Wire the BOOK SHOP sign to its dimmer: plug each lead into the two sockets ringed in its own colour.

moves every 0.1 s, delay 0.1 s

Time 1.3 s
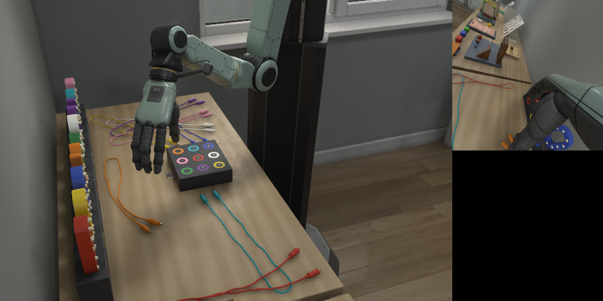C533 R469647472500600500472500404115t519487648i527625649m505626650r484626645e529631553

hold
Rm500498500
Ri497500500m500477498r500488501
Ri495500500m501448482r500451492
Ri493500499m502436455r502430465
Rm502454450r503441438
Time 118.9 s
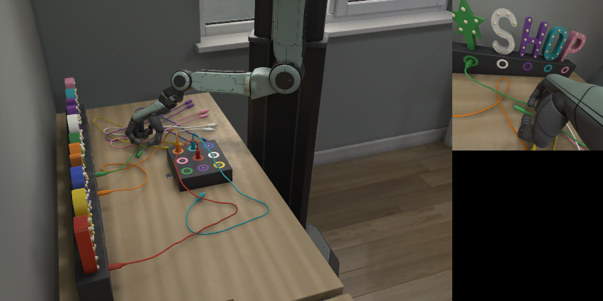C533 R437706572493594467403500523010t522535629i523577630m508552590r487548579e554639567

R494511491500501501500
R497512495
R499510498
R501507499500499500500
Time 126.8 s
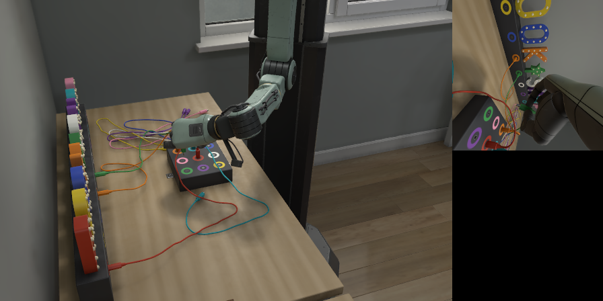C533 R476675523477560577403489480000t522546628i526571630m508554576r487552567e548639570

R502524503518496501500
R500524508517496501500
R498521511514497500500
R496518513510498500500
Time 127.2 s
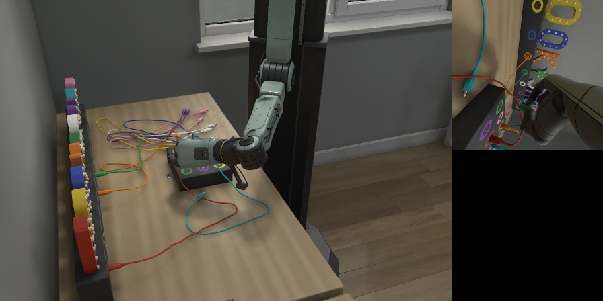C533 R476684526471537588404493472000t522546628i526571630m508554576r487552567e546639565

R497514509505499500500
R499511505t503514493i501486493
R499507501t503509495i500490495m500500499r499500499
R500503500t503507496i500492496
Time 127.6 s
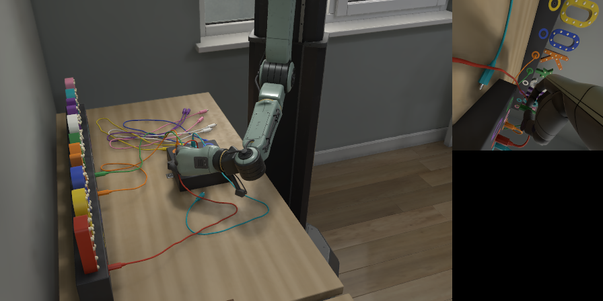C533 R475689529470531590405496470000t522546628i526571630m508554576r487552567e546639565

hold
R500500500t502508496
hold
hold
hold
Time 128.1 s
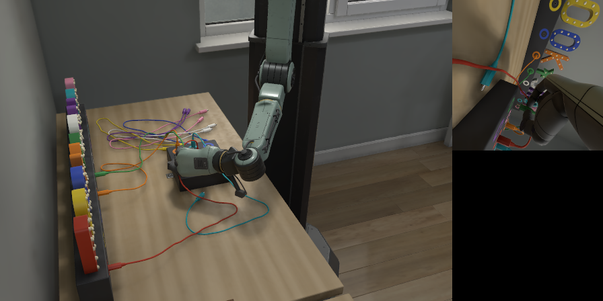C533 R475690529470531590405496470000t523545628i525571630m508554575r486552566e546639564

R501502501501500501500
R502504501502500501500
R502504501503500501500
R501504500502500501500
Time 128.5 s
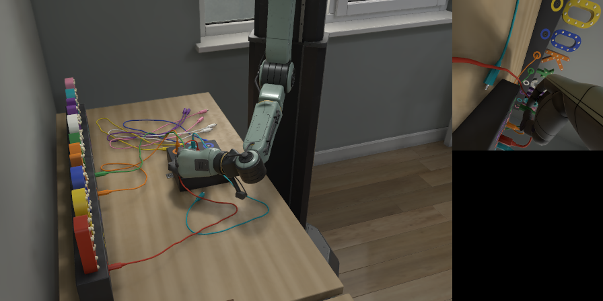C533 R476691530470529591405495470000t523545628i525571630m508554575r486552566e546639564

R500504500
R500503500
R500503500
R500503500
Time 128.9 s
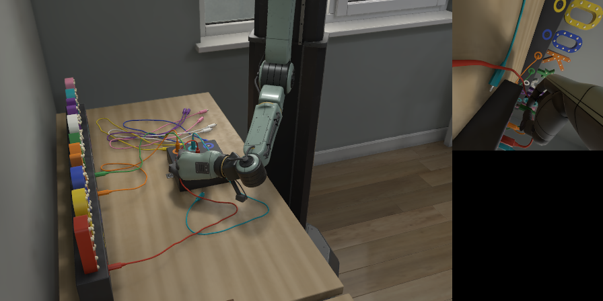C533 R476692530470528591405495470000t523545628i525571630m508554575r486552566e546639563

R500503500
R500504500t501509496i501491496m500500501r501500501
R500504500t501511495i501489495
R500504501t502513494i502487494
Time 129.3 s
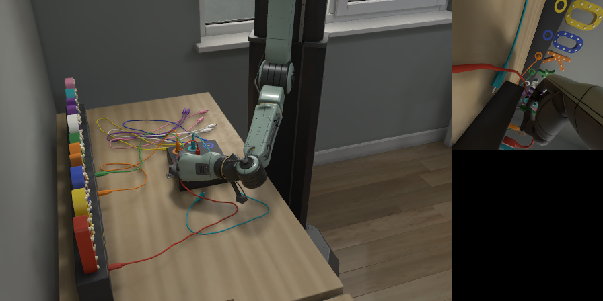C533 R476693529470528591405495470000t522545628i525571630m508554575r486552566e545639562

R500505501t503514492i503486492
Rt504516491i503484491
R500503501t505518490i504482490
hold
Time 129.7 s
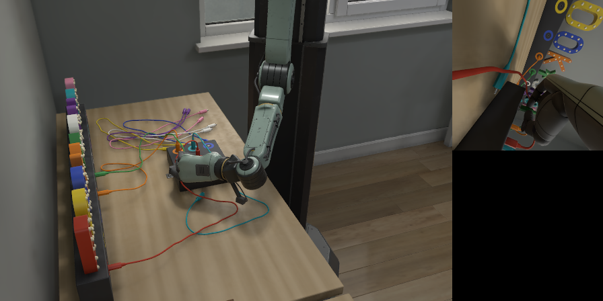C533 R476694529470528591405495470000t520546628i524571631m508554576r487552567e545639562

R499503501
hold
hold
R500504501
R500505501
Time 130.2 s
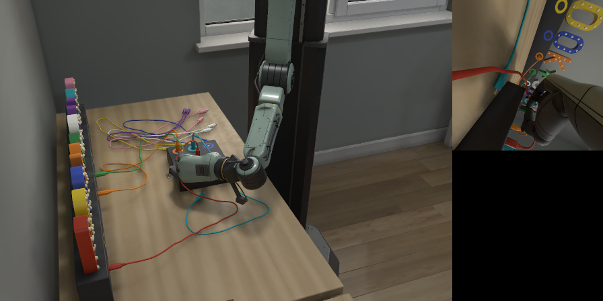C533 R476694529470528591405495470000t520545628i524571631m508554576r487552567e545639562

R500506501
R500507502
R500507502
R500506501
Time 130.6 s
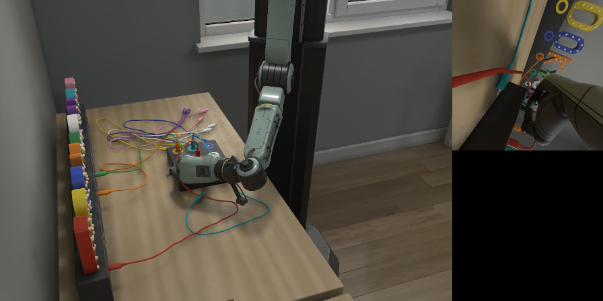C533 R476695529470528591405495470000t520546628i524571631m508554576r487552567e545639561

R500507501
R500508501
R500509501
R500509501
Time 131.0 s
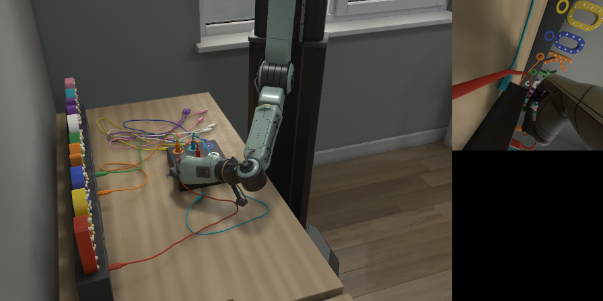C533 R476696529470528591405494470000t519546628i524571631m508554576r487552567e545639561

R499510501
R499510501
hold
hold
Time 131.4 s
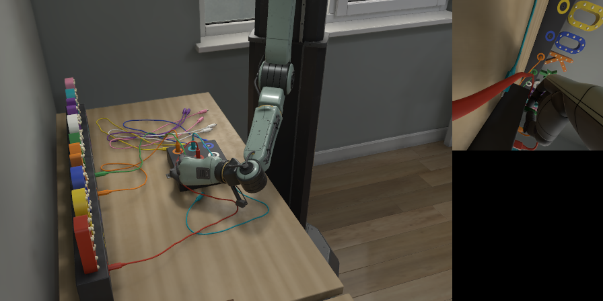C533 R476697529470528591405494470000t516546627i524571631m508554576r487552567e545639560

hold
R500504501t508515492i503484491m500500501r500499501
R500501501t507505497i502492495m500499506r500498505
Rt505494500i500502499m499501509r500497510
Rt503490501i499506500m499499511r500499508
